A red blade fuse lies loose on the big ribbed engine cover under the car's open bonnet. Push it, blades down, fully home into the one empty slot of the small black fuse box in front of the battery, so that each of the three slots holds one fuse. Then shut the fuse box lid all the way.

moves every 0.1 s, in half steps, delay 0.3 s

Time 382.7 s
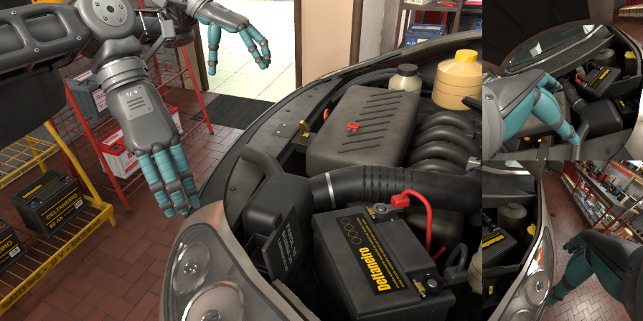C534 R469580358509599507538503407096t515488623i521606624m504606625r487607622e391528314 L491578448511598481405516528096t515512623i521394624m504394625r487393622e444581541

hold
Lm500502500
Li498500500m500519499r500511501
Li496500500m500544485r500542494
Li495500500m502555462r502564467
Lm502542456r503552448
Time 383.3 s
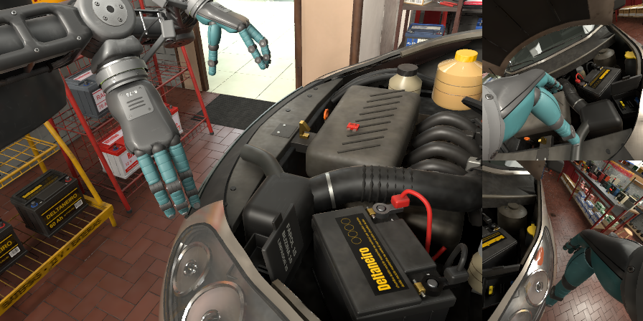C534 R469580358509599507538503407096t515488623i521606624m504606625r487607622e391528314 L491578448511598481405516528096t515512623i521394624m504395625r487393622e444581541

Li498500500m502518468r503524455
Lr501503476
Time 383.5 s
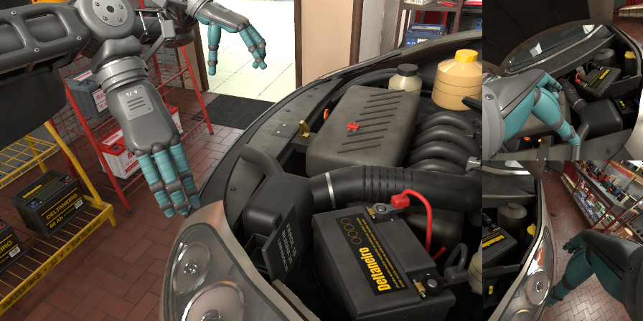C534 R469580358509599507538503407096t515488623i521606624m504606625r487607622e390528314 L491578448511598481405516528086t515512623i518395624m504427618r487422620e444581541

Lm500501494r500500492
Lm500500496r500499496
